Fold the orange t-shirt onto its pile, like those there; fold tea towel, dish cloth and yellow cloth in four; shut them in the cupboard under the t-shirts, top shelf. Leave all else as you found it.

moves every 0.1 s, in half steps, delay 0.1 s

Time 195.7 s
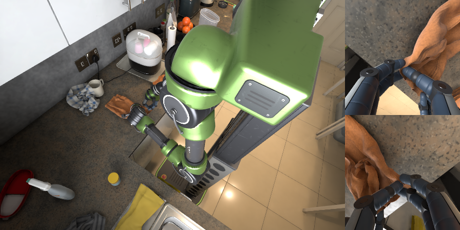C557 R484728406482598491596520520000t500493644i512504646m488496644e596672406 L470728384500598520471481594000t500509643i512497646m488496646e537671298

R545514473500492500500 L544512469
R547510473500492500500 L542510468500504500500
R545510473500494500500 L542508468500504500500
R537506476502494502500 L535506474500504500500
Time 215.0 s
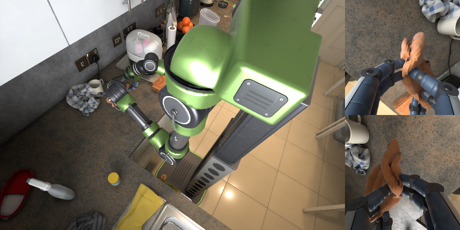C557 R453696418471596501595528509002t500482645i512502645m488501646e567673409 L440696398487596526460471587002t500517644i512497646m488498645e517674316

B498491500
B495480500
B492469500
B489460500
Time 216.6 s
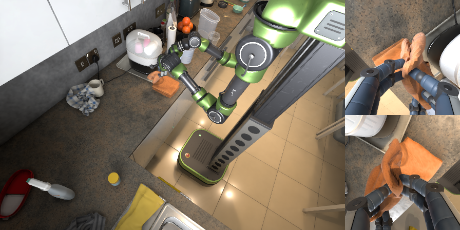C557 R512696474471596501595529509002t500482645i512501645m488501646e624673462 L499696453487596526461471587002t500517644i512497646m488498645e574674369

B494480500
B498490500
hold
hold
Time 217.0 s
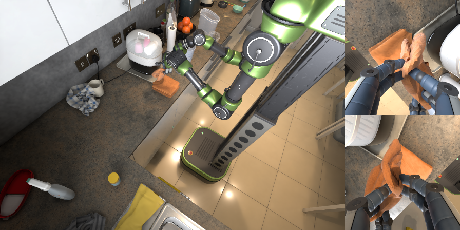C557 R518696478471596501595529509002t500482645i512501645m488501646e632673468 L505696458487596526461471587002t500517644i512497646m488498645e581674376

hold
hold
hold
hold
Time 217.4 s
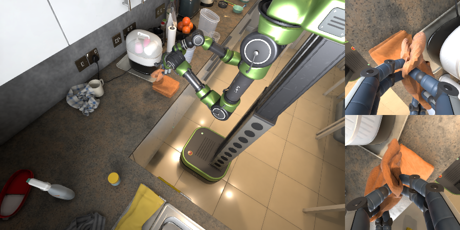C557 R517696478472596501595528509002t500482645i512501645m488501646e632673468 L503696457488596526460471587002t500517644i512497646m488498645e581674375

hold
hold
hold
hold
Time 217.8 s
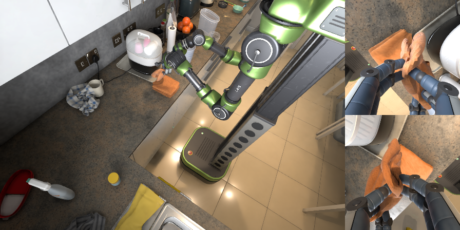C557 R517696478471596501595528509002t500482645i512501645m488501646e632673468 L504696458488596526461471587002t500517644i512497646m488498645e581674375

hold
hold
hold
hold
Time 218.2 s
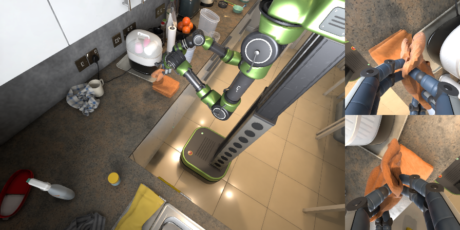C557 R517696478471596501595528509002t500482645i512501645m488501646e632673468 L504696458488596526461471587002t500517644i512497646m488498645e581674375

hold
hold
R500506500 L500506500
R500514502 L500514500
R498526504500498500500 L498526502500502500500
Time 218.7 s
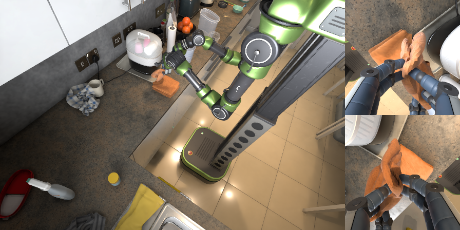C557 R517696478471596501595528509002t500482645i512501645m488501646e632673468 L504697458488596526461471587002t500517644i512497646m488498645e581674375

R496536504 L496534502
R496542504 L494540503500502502500
R496542504 L496542502500502502500
R500542502500498500500 L498542500500502502500
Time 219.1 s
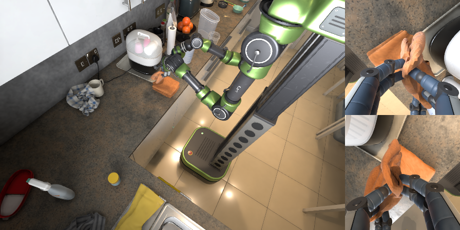C557 R516703479472596500595528510002t500482645i512501645m488501646e632673468 L503703458488596526462471588002t500517644i512497646m488498645e582674375

R504540500 L502542496
R508540497 L509540495500502500500
R513540493 L513540493500502500500
R517540490 L517538490
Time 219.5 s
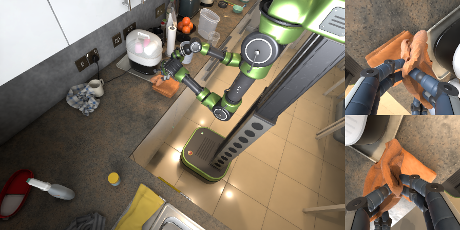C557 R516710479472596500595528511002t500482645i512501645m488501646e633674468 L503711458488596526463471588002t500517644i512497646m488498645e583674374

R519540488 L519538488
R522538486 L522538486
R524536486 L522538486
R524536486500498500500 L524538485498500500500
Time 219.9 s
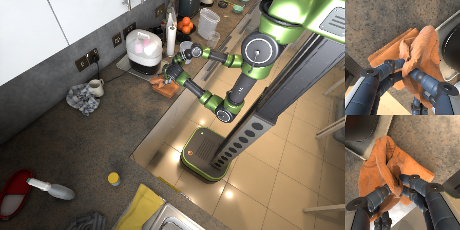C557 R519718477472596500595528511002t500482645i512501645m488501646e637674468 L506718456488596526463472588002t500517644i512497646m488498645e586674372

R524536486 L524536485
R524536486498498498500 L524536485498500498500
R526536485498498496500 L524534485498500496500
R526534485498498496500 L524536485498502496500
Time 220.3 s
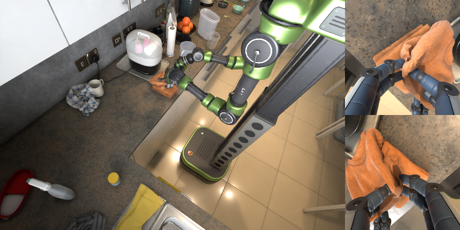C557 R523724474473596499596527512002t500482645i512501645m488501646e641674467 L510724454489596525463473589002t500517644i512497646m488498645e589674369

R526534485498498496500 L524534485498502496500
R521530488498498498500 L519528488
R515522492498498498500 L515520492498500498500
R509512495 L509512495
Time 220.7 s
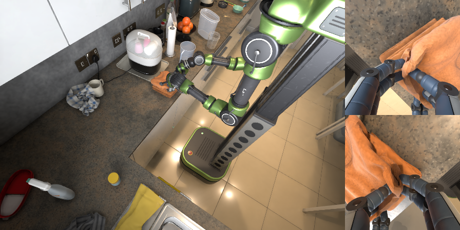C557 R527730472475597498596525513002t500482645i512502645m488501646e643674467 L514730451491597524463474589002t500517644i512497646m488498645e591673367

L504506496
hold
hold
hold
hold
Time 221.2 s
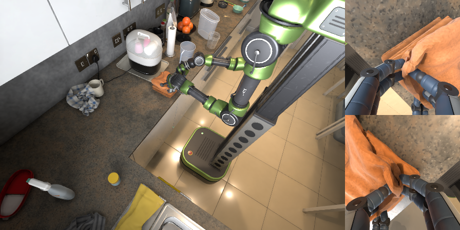C557 R527731471476597498596524513002t500482645i512502645m488501646e644674467 L514731451492597523463475589002t500517644i512497646m488498645e592673367

hold
R500488500 L500488500
R500478502500502502500 L500476500
R496460504 L496458502502500502500
R494446503502504504500 L494448501
R489438505 L490438503502500504500
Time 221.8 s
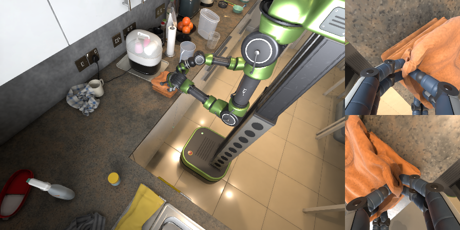C557 R527728472475597498596525513002t500482645i512502645m488501646e644674467 L514728451492597524463475589002t500517644i512497646m488498645e592673367

R487436507502502504500 L487436505502500504500
R485438508 L483438508
R481440510502502502500 L479440510502498502500
R477442510502502502500 L475442511
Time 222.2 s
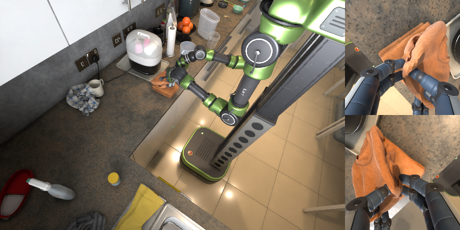C557 R524717473473596499596527511002t500482645i512501645m488501646e642674467 L511717452490596525463473589002t500517644i512497646m488498645e591674368

R471446511 L471446511502500502500
R466450514 L466452512
R462456516 L462456514
R458462519 L458462517
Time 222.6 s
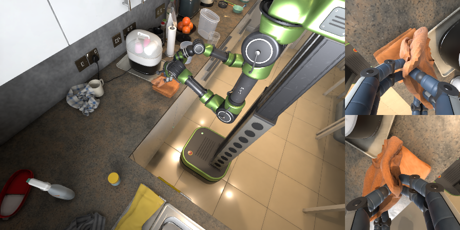C557 R519708475472596500595528511002t500482645i512501645m488501646e636674468 L506708454489596525463472589002t500517644i512497646m488498645e586674372

R455470521 L454470519
R462478518 L460478518
R470486513 L468486513
R483492508 L483490506
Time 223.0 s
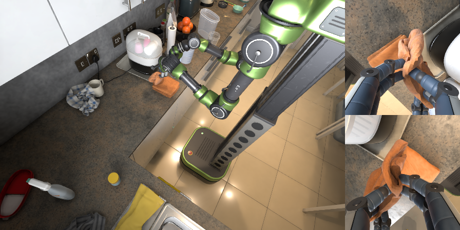C557 R511702478472596500595528511002t500482645i512501645m488501646e627673469 L498702458489596525463472589002t500517644i512497646m488498645e578674377

hold
R502496500 L502496500
hold
hold
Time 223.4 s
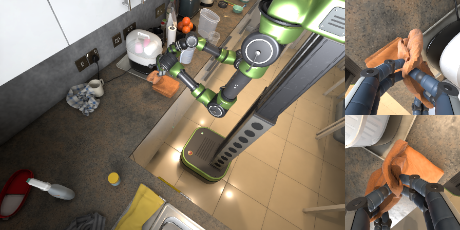C557 R509701479472596500595528511002t500482645i512501645m488501646e625672470 L496701458489596525463472589002t500517644i512497646m488498645e576674379

hold
hold
hold
hold
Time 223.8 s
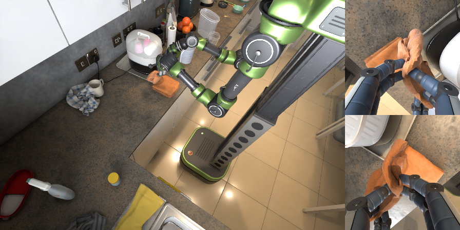C557 R509701479472596500595528511002t500482645i512501645m488501646e625672470 L496701459489596525463472589002t500517644i512497646m488498645e576674379

hold
hold
R500504502502500502500 L500506500
R498512504 L496512504502498502500
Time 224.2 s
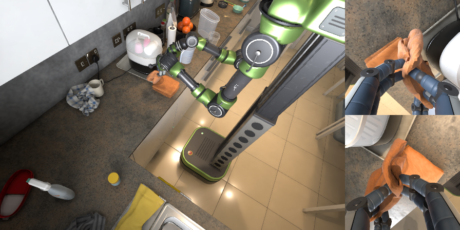C557 R509701479472596500595528511002t500482645i512501645m488501646e625672470 L496701459488596525463472589002t500517644i512497646m488498645e576674379

R493524505502500504500 L491524507502498504500
R491532507 L489530507
R498532504502500504500 L498532504502500504500
R506528499 L506526499
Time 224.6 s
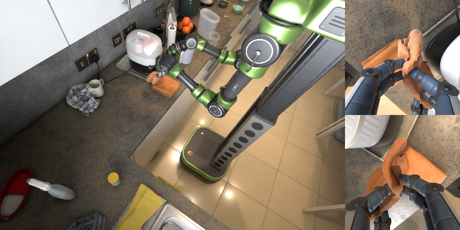C557 R507705480471596500595529511002t500482645i512501645m488501646e625672470 L494705460487596526463471588002t500517644i512497646m488498645e576674379

R521520490 L521522490
R532516485 L532516483
R538514482 L538514480
R538516480 L538514480
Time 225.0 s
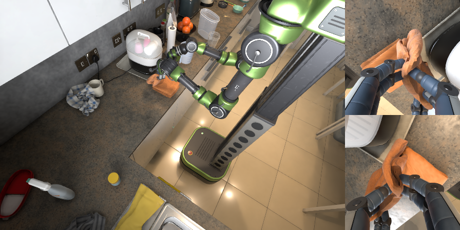C557 R510709479470595501595530511002t500482645i512501645m488501646e629673469 L496710459486595526464470588002t500517644i512497646m488498645e579674377

R536518482 L536518482
R534522484 L532524483
R532526485500500498500 L532528485500500498500
R532528485 L532528485
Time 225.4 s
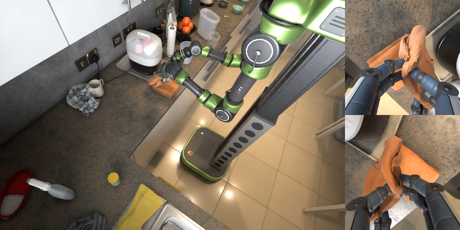C557 R516713476469595501595530511002t500482645i512501645m488501646e635674468 L503713455486595527464470588002t500517644i512497646m488498645e585674373

R532530485498500498500 L532528485498500498500
R532530485 L532530485
R530532487498498498500 L528532487498500498500
R525534489 L525534489
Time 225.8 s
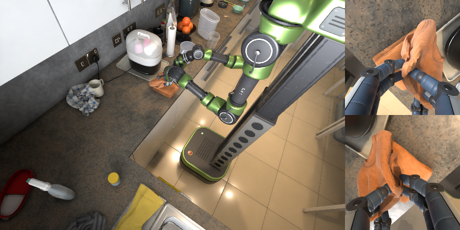C557 R521718473471596500595529511002t500482645i512501645m488501646e640674467 L508718453487596526463471588002t500517644i512497646m488498645e589674369

R525536491500498498500 L523536490
R523536492500498498500 L523536492500500498500
R523536492 L523536490498500498500
R521536492498498498500 L523536490498500498500
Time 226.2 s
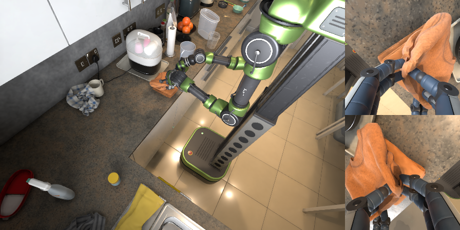C557 R525725472472596500595528513002t500482645i512501645m488501646e644674467 L512725451488596525463472589002t500517644i512497646m488498645e592673367

R519530494 L517530494498500498500
R515524496498500498500 L513522495
L508512497
hold
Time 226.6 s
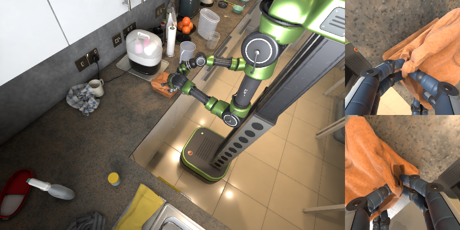C557 R528730471473596499595527513002t500482645i512501645m488501646e646674467 L515731450490596524462474589002t500517644i512497646m488498645e593673365

hold
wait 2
R504498500
R506500501t500522490i500488493m500486491 L502500496t500480491i500513492m500512493
R508500501t500505497i500508499m500508498 L503500494t500497498i500493498m500492499
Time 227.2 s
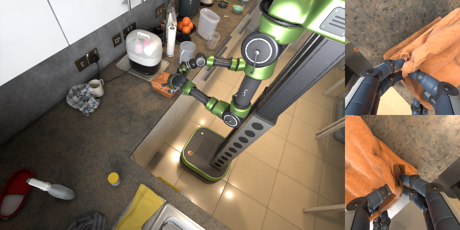C557 R529731471474596499596526513002t500482645i512502645m488501646e646674467 L516731450490596524462474589002t500517644i512497646m488498645e593673365

Rt500490500i500525501m500523500 L505500492t500512501i500479500m500475501
R508498501t500485501i500527501m500529500 L505498492t500516502i500476501m500473501
R508498499t500484502i500524501m500526501 L505498492t500517502i500477501m500477501
R508498499t500492501i500511500m500513500 L503498494t500508501i500488500m500489500
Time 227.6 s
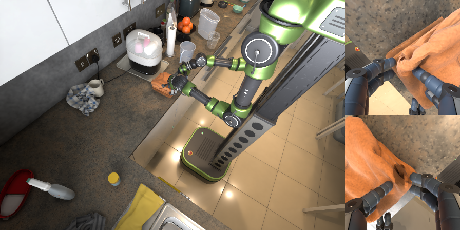C557 R530731471474596499596526513035t500472645i512525646m488523646e647674467 L516731449490596524462474589035t500528645i512477646m488476647e594673365

R508498499t500498500i500503500m500504500 L503498494t500502500m500497500
Rt500501500 L503498494t500499500i500499500
R508500501m500499500 Li500501500
R508500501 L505500494
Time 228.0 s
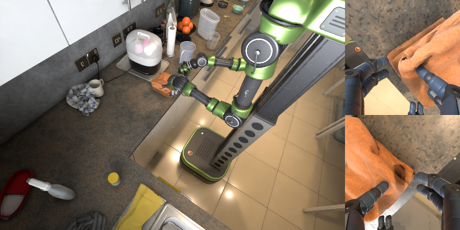C557 R531731471474596499596526513046t500468645i512531646m488531646e648674467 L516731448490596524462474589046t500532645i512469646m488469646e595673364

R508500501 L505498494
hold
R504498498
R506494499 L504496496
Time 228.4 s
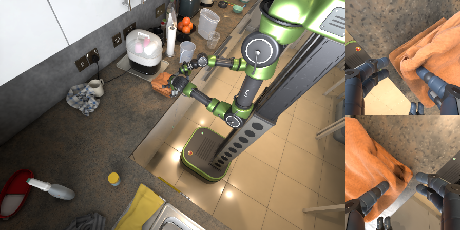C557 R532731471474596499596526513046t500468645i512531646m488531646e649674466 L517731447490596524462474589045t500532645i512470646m488470646e596673364

R510488499 L505490492
R512480501 L507480489
R512472501 L507472489
R512462501 L505462489
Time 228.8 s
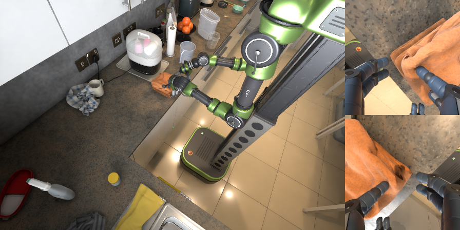C557 R533729471474596499596526513046t500468645i512531646m488531646e650674466 L517729446490596524462474589045t500532645i512470646m488470646e596672363

R510454499 L503454492
R506450501 L503450494
R504450500 L502450496
R502456500 L502458498
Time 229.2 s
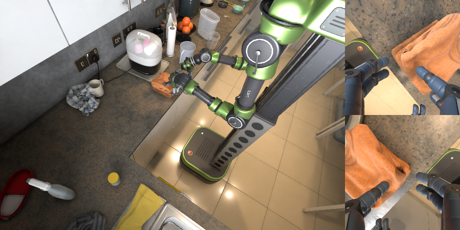C557 R534721471474596499596526513046t500468645i512531646m488531646e652674466 L518721445490596524463473589045t500532645i512470646m488470646e598672362

R502466498 L502466498
R502478498 L502478500
hold
hold
